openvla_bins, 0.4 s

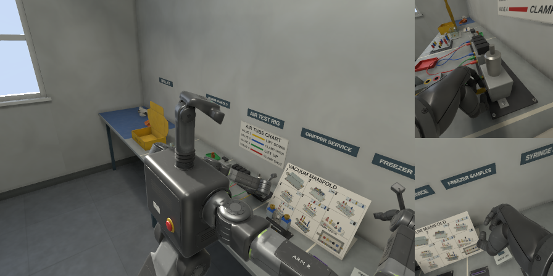R 604 265 801, -12 26 96, 99 -3 13, 8, tips 17 31 106, 18 64 108, 6 43 74, -10 41 66, -21 39 59. L 299 336 1428, 29 67 69, 61 43 -67, 7, tips 13 -31 105, 18 -63 107, 7 -45 62, -10 -43 55, -22 -42 51. Base. Camera 924, 3 -91 -41

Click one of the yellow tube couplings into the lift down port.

128 128 128 128 128 128 20 128 128 128 128 128 128 128 128 128 128 128 128 128 128 128 123 130 124 125 128 131 25 128 128 128 128 128 128 128 128 128 128 128 128 128 128 128 128 128 128
